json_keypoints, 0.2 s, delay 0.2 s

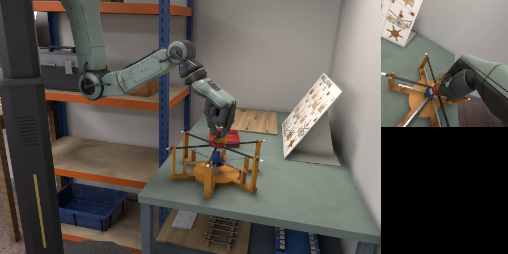R 391 -385 151, 1 0 -100, 53 -85 1, 1, tips 21 42 148, 21 71 151, 8 54 75, -14 52 67. Base. Camera -128 -1138 470, 46 83 -32, 88 -48 3
{"arm": {"points": [389.8, -384.4, 271.1, 385.5, -375.8, 151.0, 396.8, -393.8, 151.2], "thumb": [21.0, 42.0, 148.5], "index": [21.3, 70.9, 150.6], "middle": [8.3, 53.8, 75.3], "ring": [-13.5, 52.2, 67.1]}, "base": [0.0, 0.0, 0.000]}

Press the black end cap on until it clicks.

{"arm": {"points": [389.5, -384.4, 265.0, 385.5, -376.3, 144.9, 396.1, -393.3, 145.0], "thumb": [21.9, 50.1, 146.3], "index": [22.6, 61.9, 147.7], "middle": [8.2, 53.4, 76.0], "ring": [-13.5, 52.3, 67.2]}, "base": [0.1, 0.0, 0.000]}
